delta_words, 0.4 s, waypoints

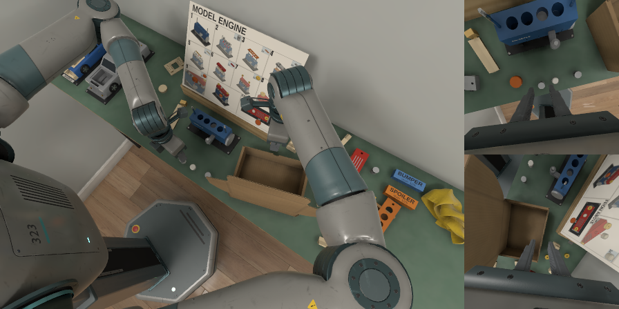R 85 656 282, 0 100 0, 25 0 97, 34. L -244 783 295, 0 100 0, 75 0 -66, 39. Base. Camera 1698, -6 94 35, 100 7 0

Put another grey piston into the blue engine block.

L left 1 down 44 near 1 tipaway 0
